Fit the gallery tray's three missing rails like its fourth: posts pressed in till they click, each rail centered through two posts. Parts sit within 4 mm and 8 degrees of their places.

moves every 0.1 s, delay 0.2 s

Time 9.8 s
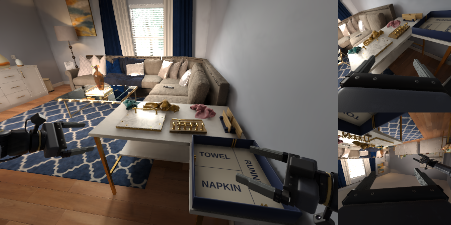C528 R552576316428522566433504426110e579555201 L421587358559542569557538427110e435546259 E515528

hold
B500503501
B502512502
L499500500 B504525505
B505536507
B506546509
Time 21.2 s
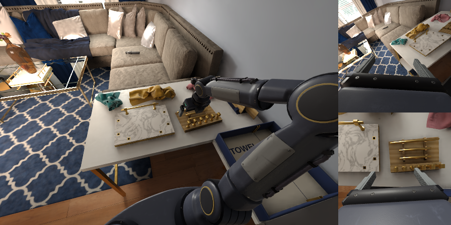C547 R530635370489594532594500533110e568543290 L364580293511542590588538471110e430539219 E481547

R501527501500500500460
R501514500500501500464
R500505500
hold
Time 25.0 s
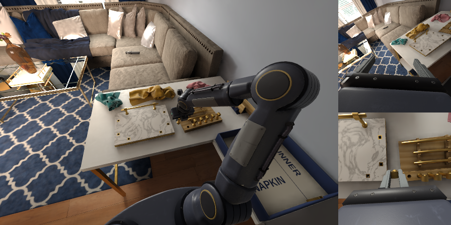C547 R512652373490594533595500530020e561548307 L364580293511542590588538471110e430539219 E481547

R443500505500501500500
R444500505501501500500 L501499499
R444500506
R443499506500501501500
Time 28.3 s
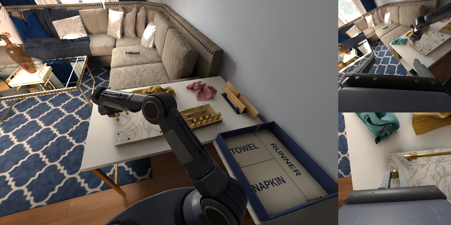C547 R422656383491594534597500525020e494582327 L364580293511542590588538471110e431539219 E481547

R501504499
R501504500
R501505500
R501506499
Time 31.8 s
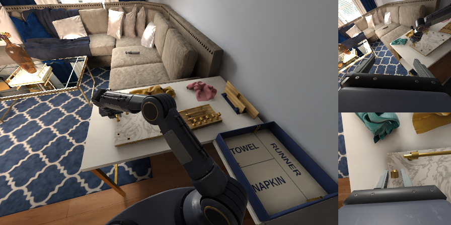C547 R422658383492594534597500525034e494582327 L364580293511542590588538471110e431539219 E481547

R502489504
hold
hold
R501499499500500500466
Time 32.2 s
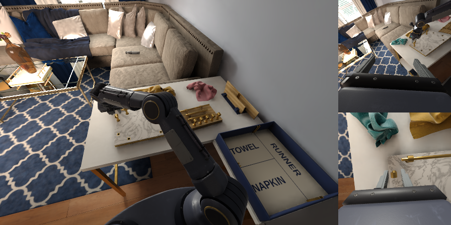C547 R423651385492594534597500525034e495581326 L364580293511542590588538471110e431539219 E481547

hold
hold
hold
hold
hold
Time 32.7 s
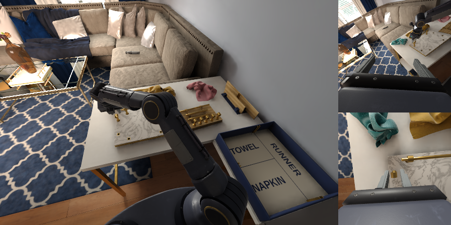C547 R423651385492594534597500525023e494581326 L364580293511542590588538471110e431539219 E481547

hold
hold
R502501500
R502503500
R501505500
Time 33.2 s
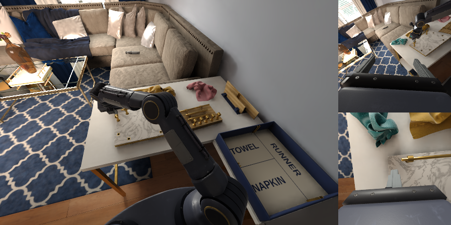C547 R423651385492594534597500525000e494581326 L364580293511542590588538471110e431539219 E481547

R501505499
R501505499
R502507499
R502510499
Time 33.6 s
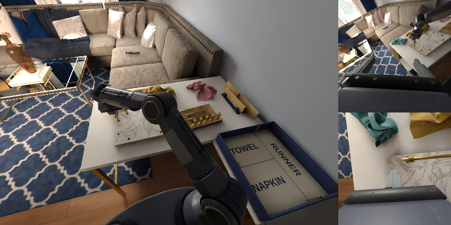C547 R423653385491594534597500525000e494581327 L364580293511542590588538471110e431539219 E481547

R502512499
R502515499
R502517499
R503519498
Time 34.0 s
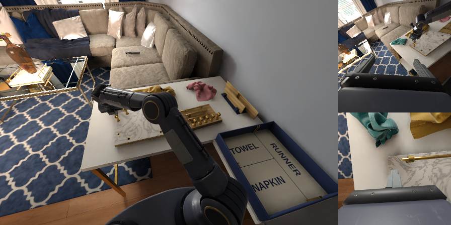C547 R422653385491593535597500525000e494581327 L364580294511542590588538471110e431539219 E481547

R502521499
R502523499
R502526499
R501501500499500499500
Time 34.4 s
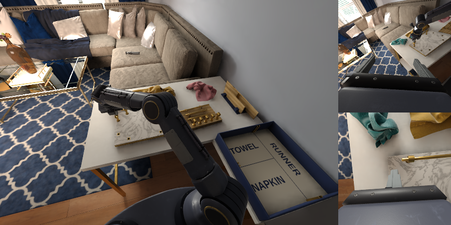C547 R422653386490593536597501525000e494581327 L364580294511542590588538471110e430539220 E481547

hold
hold
hold
L502499499
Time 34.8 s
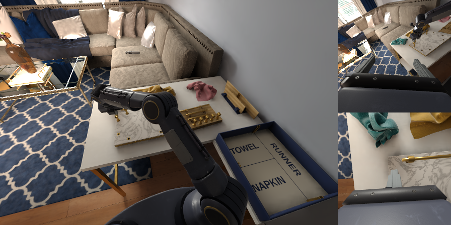C547 R422653385491593535597500525000e495581326 L364580294511542590588538471110e431539219 E481547

hold
R502499498498500499500
R502496498
R501493499
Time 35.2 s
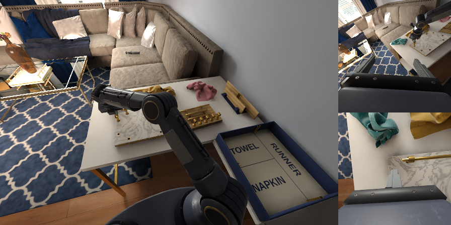C547 R422653385491593535597500525000e494581327 L364580293511542590588538471110e431539219 E481547

R501494499
hold
hold
R508499499500499500534
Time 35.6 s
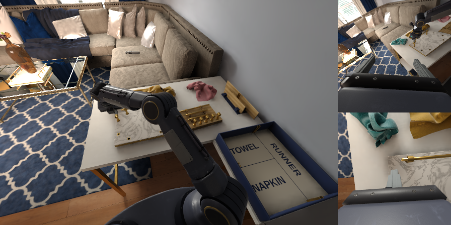C547 R423651385492594533597500525000e494581326 L364580293511542590588538471110e431539219 E481547

R516498498
R529497498
R541498496
R551498495500499500500
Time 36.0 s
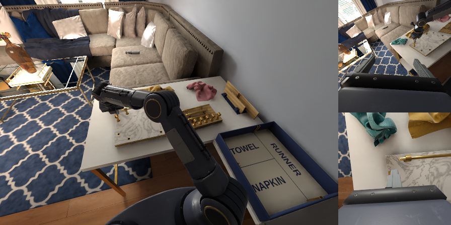C547 R426651384491594533597500526000e497578327 L364580293511542590588538471110e431539219 E481547

R556498495
R558497495499499500500
R557497494499499500500e545478496
R558498494
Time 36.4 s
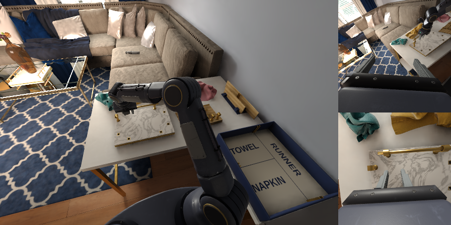C547 R446651383491594534596500527034e513565326 L364580293512542590588538471110e431539219 E481547

R557498494500498499500
R559498495
R558498495499499500500
R558498495499499500500
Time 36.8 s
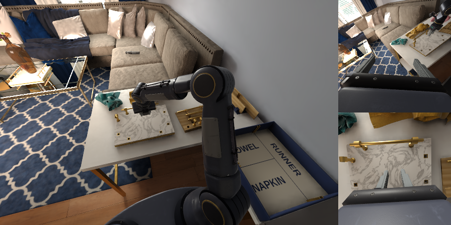C547 R470650381490594533596500529034e532556323 L364580293512542590588538471110e431539219 E481547

R557498494
R558498494499499500500
R557497494
R557497495500499500500
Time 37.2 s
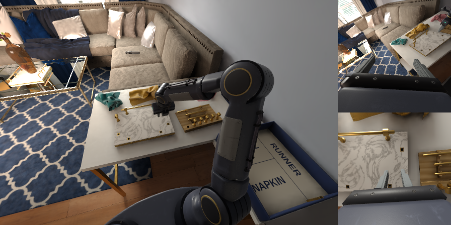C547 R495649378490594532595500530034e549550316 L364580293512542590588538471110e430539219 E481547

R556498495500498499500
R557498495
R553499495499499500500
R545501495
